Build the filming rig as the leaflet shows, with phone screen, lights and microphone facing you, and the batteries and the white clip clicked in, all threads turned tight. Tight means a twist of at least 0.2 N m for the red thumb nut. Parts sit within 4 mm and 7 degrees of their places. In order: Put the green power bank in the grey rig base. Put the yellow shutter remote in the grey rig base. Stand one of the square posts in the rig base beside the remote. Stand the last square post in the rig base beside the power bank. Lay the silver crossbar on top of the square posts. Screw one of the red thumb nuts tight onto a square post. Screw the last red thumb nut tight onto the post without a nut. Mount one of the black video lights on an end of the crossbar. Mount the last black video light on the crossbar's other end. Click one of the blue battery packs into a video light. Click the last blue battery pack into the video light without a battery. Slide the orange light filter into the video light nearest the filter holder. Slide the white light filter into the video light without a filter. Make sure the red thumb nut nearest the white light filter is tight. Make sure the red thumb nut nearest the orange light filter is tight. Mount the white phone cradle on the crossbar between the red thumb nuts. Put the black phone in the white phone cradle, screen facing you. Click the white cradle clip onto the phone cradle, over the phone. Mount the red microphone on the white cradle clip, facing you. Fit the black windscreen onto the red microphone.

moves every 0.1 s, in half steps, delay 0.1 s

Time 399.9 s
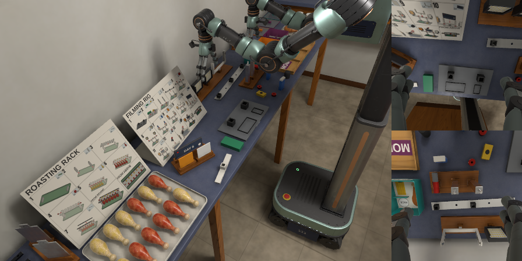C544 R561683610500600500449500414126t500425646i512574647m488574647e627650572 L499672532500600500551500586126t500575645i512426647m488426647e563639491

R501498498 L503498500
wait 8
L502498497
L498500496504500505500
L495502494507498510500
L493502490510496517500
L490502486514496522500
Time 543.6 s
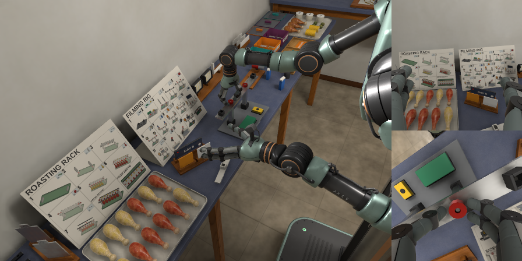C544 R522704512500600500424500435030t500476645i512523646m488523646e593635477 L505651398419518556559511580126t500575645i512426647m488426647e615650318

R500496500500394500500
R500498500500396500500
R501498498500394500500
R501498498500394500500
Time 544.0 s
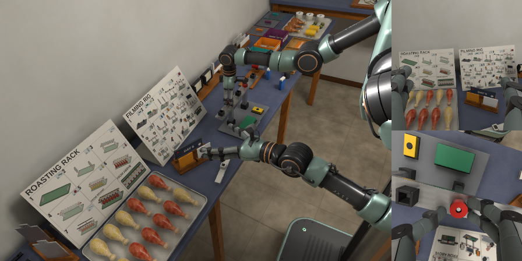C544 R522704513500600500491500400030t500476645i512523646m488523646e592635477 L505651398419518556559511580126t500575645i512426647m488426647e615650318

R501500498500394500500
R501500498500396500500t500507500i500492500m500493500
R502500497500394500500t500504500i500498500m500498500
R502498497500420500500t500514495i500489496m500489497
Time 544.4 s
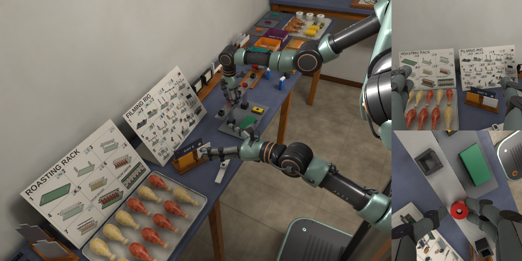C544 R521704512500600500565500424022t500480645i512520647m488520646e592634477 L505651398419518556559511580126t500575645i512426647m488426647e615650318

R501498498500460500500t500525487i500480491m500481492
R503498500500514500500t500532480i500473487m500473487
R502496501500564500500
R503496502502594501500t500531481i500472487m500473487
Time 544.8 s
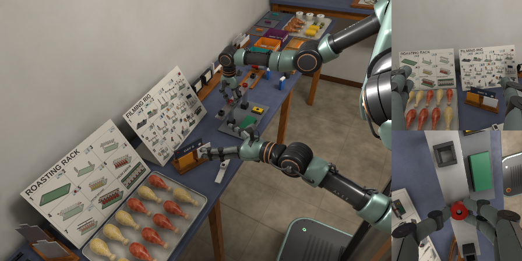C544 R522705512500600500562500421014t500485642i512517645m488516645e592634477 L505651399419518556559511580126t500575645i512426647m488426647e615650318

R504496501502606501500
R503496500502608501500
R503496500500606500500m500474488
R503496500500606500500
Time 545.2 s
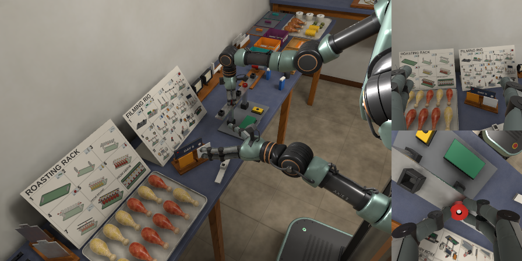C544 R522705512500600500488500401014t500485643i512516645m488516645e592634477 L505651399419518556559511580126t500575645i512426647m488426647e615650317

R503496500502606501500
R503496500502608501500
R504496498500606500500
R504496498500608500500
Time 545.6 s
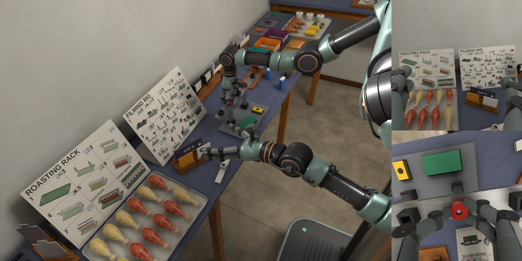C544 R522705512500600500422500438014t500485643i512516645m488516645e593635477 L505651399419518556559511580126t500575645i512426647m488426647e615650318

R504496498502608501500
R504496498502606501500
R502496497500606500500
R502496497500608500500
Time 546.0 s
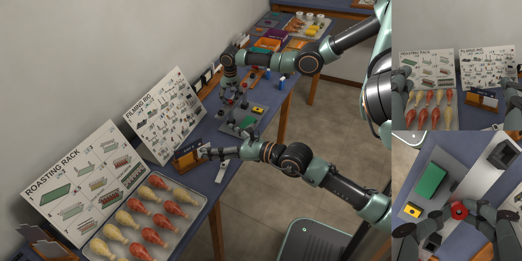C544 R522705512500600500401500512014t500485643i512516645m488516645e593636476 L505651398419518556559511580126t500575645i512426647m488426647e615650317

R502496497500606500500
R502496497500606500500
R501496498500604500500
R501496498500606500500
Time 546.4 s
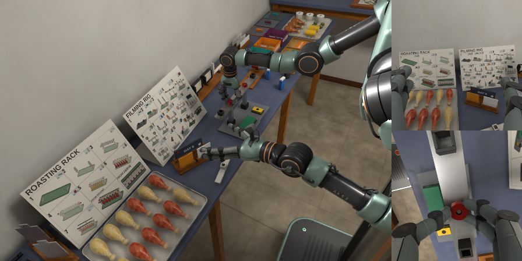C544 R522705512500600500438500579014t500485643i512516645m488516645e593636476 L505651399419518556559511580126t500575645i512426647m488426647e615650317

R501496498500608500500
R501496498500608500500
R501496498500608500500
R501496498500604500500
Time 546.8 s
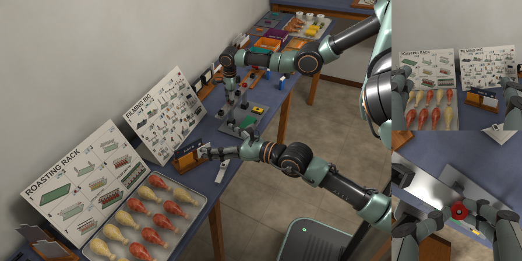C544 R522705511500600500513500599014t500485643i512516645m488516645e593635476 L505651399419518556559511580126t500575645i512426647m488426647e615650317

R501496498500606500500
R501498498502584501500
R503496500502540501500
R503496500499512502500
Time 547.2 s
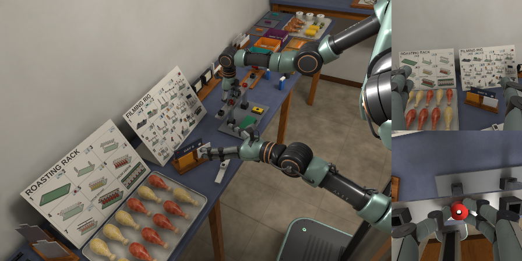C544 R522705511500600501564499577014t500485643i512516645m488516645e593635476 L505651398419518556559511580126t500575645i512426647m488426647e615650317

hold
hold
R503496500500504500500
R503496500500522500500t500530483m500473487
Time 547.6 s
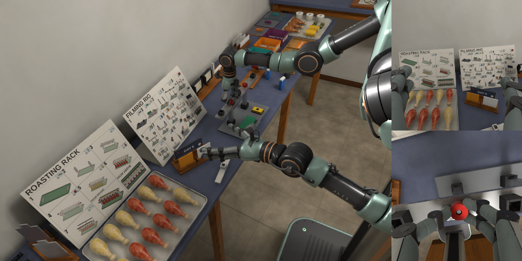C544 R522705511500600500565500576014t500485643i512516645m488516645e593635476 L505651399419518556559511580126t500575645i512426647m488426647e615650317

R502496501500544500500
R502496501500554500500
R502496501499556502500
R503498500499556502500
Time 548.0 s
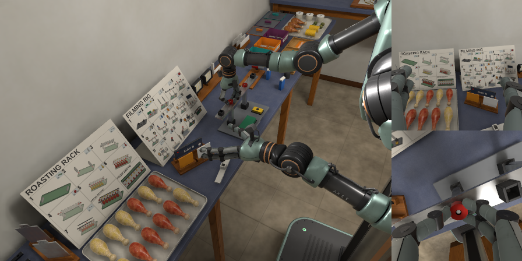C544 R521705512500600500588500548014t500484643i512516645m488515645e592635476 L505651399419518556559511580126t500575645i512426647m488426647e615650317

R503498500500552500500
R503496500500534500500
hold
hold
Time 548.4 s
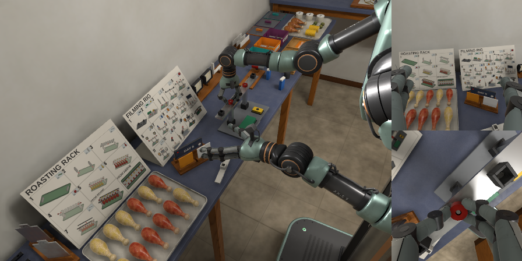C544 R522705512500600500597500525014t500484643i512515645m488515645e592635476 L505651399419518556559511580126t500575645i512426647m488426647e615650317

hold
R501496498500502500500
R501496498500512500500
R501496498502528501500
R503496500502540501500
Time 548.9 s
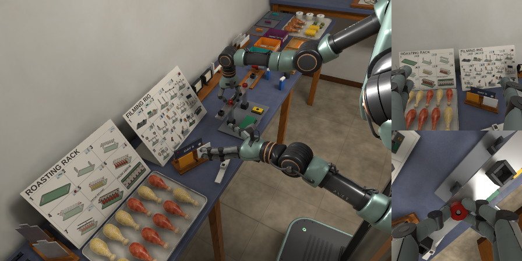C544 R521705512500600500599500515014t500485643i512515645m488516645e592634476 L505651399419518556559511580126t500575645i512426647m488426647e615650317

R503496500500544500500
R501496498499546502500
R501496498499544502500
R501496498500536500500
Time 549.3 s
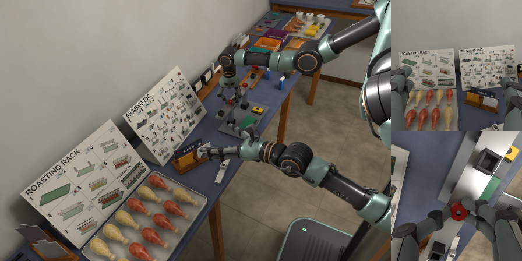C544 R522705512500600500599500483014t500484643i512514645m488516645e592635477 L505651399419518556559511580126t500575645i512426647m488426647e615650317

hold
Rt500531481i500476488m500472485
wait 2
Rt500517493i500487495m500485494
R502496497t500500501i500499500m500499500
Rt500498500i500501500m500501500
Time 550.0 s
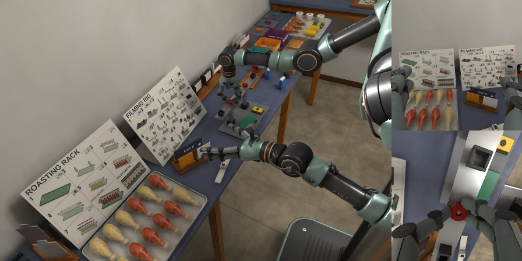C544 R522705512500600500597500476016t500483644i512515645m488518646e592634477 L505651399419518556559511580126t500575645i512426647m488426647e615650317

Rt500498500i500502500m500502500
Rt500498499i500503499m500502499
hold
Rm500501500
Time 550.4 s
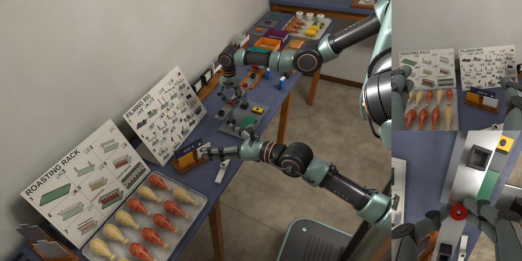C544 R521705512500600500597500476022t500480643i512519645m488520645e592634477 L505651399419518556559511580126t500575645i512426647m488426647e615650318

R502498497t500501500
Rt500501500
Ri500499500
R504496498500478500500
R502496497500438500500i500498500
R502496497500408500500
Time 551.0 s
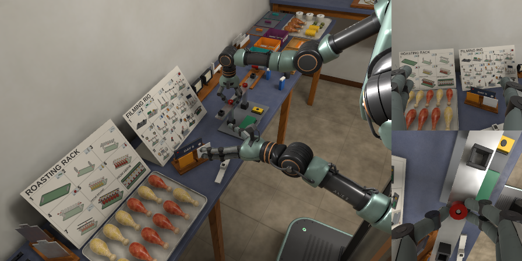C544 R522704512500600500599500487022t500481643i512519645m488521646e592635476 L505651399419518556559511580126t500575645i512426647m488426647e615650317

R504496498500396500500
R504496498500396500500
R504498498500398500500i500498499
R503498500500398500500i500497499
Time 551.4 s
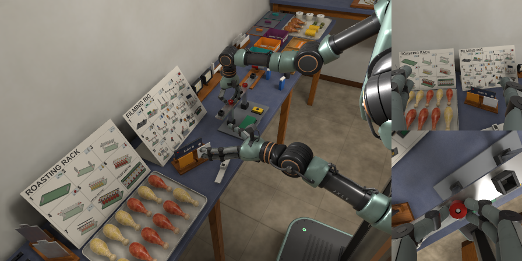C544 R522704511500600500580499559022t500481643i512519645m488521646e593635476 L505651398419518556559511580126t500575645i512426647m488426647e615650317

R503500500500398500500
R504498501500394500500t500496502i500503502m500494501
R506500499500396500500t500503500i500499500m500497499
R506500499500418500500t500518493i500486496m500486495
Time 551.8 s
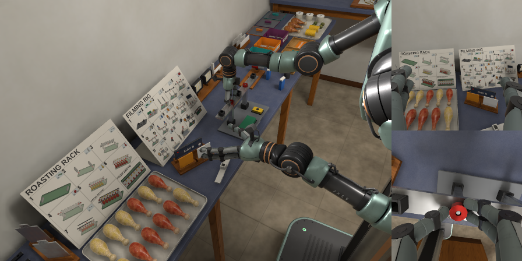C544 R522704511500600501517499599023t500479644i512519646m488519646e593636476 L505651398419518556559511580126t500575645i512426647m488426647e615650317

R503498500500460500500t500533483i500474489m500476489
R503496500500500500500t500531482i500474488m500476489
R503496500500534500500
R503496500499550502500t500531480i500473487m500475488
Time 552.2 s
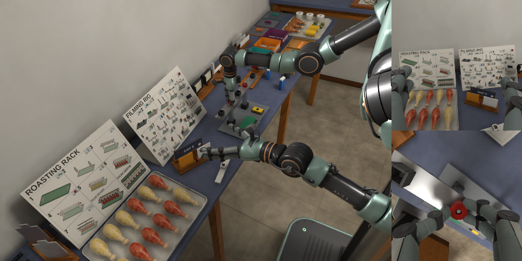C544 R522705511500600501497499600014t500484643i512516645m488516645e593636476 L505651398419518556559511580126t500575645i512426647m488426647e615650318

R502496501499554502500t500529483i500475489m500477489
R502496501500544500500m500476489
R503496500500522500500t500531481i500476488m500474487
hold
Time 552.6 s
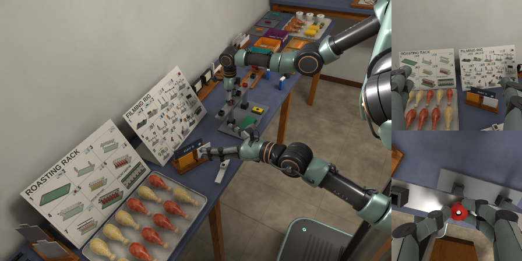C544 R522705511500600500530500595014t500485643i512515645m488517645e593636476 L505651398419518556559511580126t500575645i512426647m488426647e615650317

hold
hold
R504498501500514500500
R504498501500524500500
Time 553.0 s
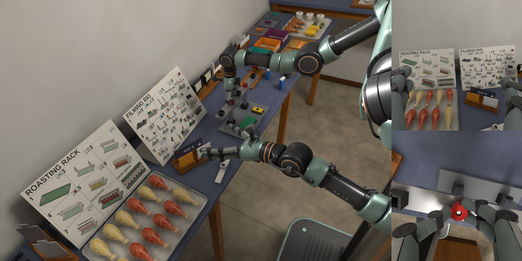C544 R522705511500600500533500594014t500485643i512515645m488517645e593636476 L505651398419518556559511580126t500575645i512426647m488426647e615650317

R504496501500520500500
hold
hold
R503498500t500524487i500482492m500479491
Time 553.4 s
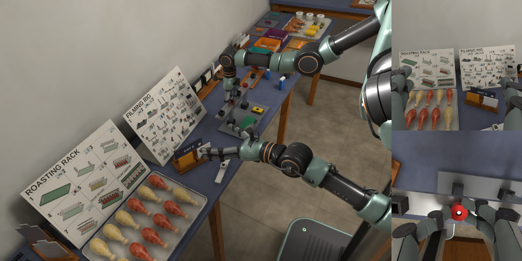C544 R522705511500600500540500592014t500485643i512514645m488517645e593636476 L505651398419518556559511580126t500575645i512426647m488426647e615650317

Rt500509497i500494498m500492498
Rt500499500i500501500m500501500
R503498500t500498500i500502500m500502500
Rt500498500i500503500m500502500
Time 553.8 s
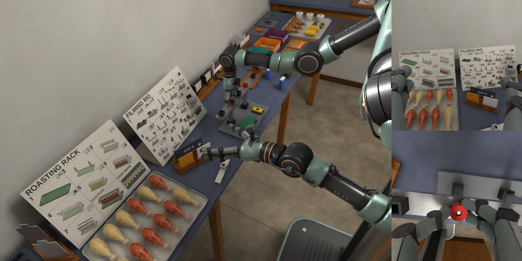C544 R522705511500600500540500591019t500482644i512516645m488519646e593635476 L505651398419518556559511580126t500575645i512426647m488426647e615650317

R503496500t500497500i500504500m500503500
R503482500500500500500t500494501i500508501m500505501
R504468498500494500500t500493501i500509501
R505468496500480500500t500495501i500506501
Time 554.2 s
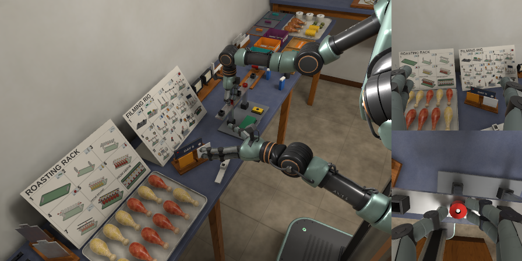C544 R522701511500600500539500592030t500476644i512523646m488524646e593636475 L505651399419518556559511580126t500575645i512426647m488426647e615650318

R508478496500464503500i500502501
R515482496499452504500m500501500
R520482497501446506500
R525486496501444506500
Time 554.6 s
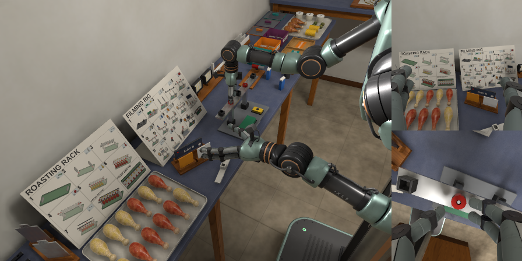C544 R524697511497600500508500600034t500474645i512526647m488525647e597640474 L505651398419518556559511580126t500575645i512426647m488426647e615650317

R527490492501444506500
R525494493502452504500
R518498495503462502500
R511500498502480501500
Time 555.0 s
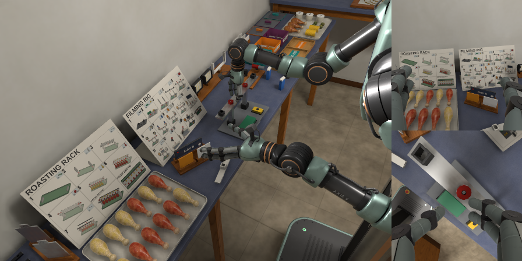C544 R529696509494600500472498596034t500474645i512525647m488525647e602645471 L505651398419518556559511580126t500575645i512426647m488426647e615650318

R506500499
R502498501500498500500
hold
hold
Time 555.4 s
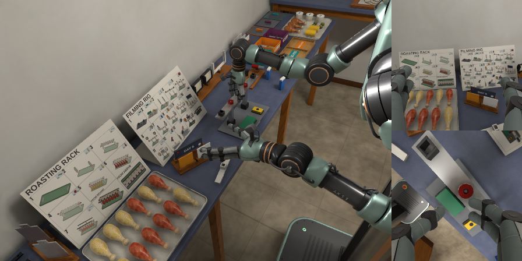C544 R529696509494600500469498595034t500474645i512525647m488525647e602645471 L505651399419518556559511580126t500575645i512426647m488426647e615650318

hold
B505498500
B514494500
B524490500
B533486500
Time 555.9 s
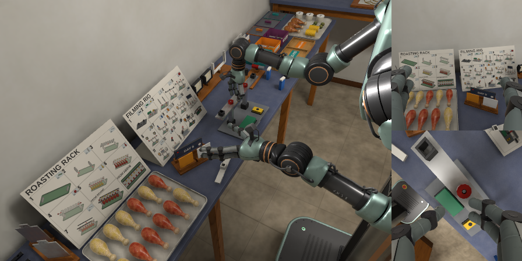C544 R528695511494600501469497595034t500474645i512525647m488525647e599645476 L503650400419518556559511580126t500575645i512426647m488426647e611650322

B541483500
B549480500
B555478500
B559475500
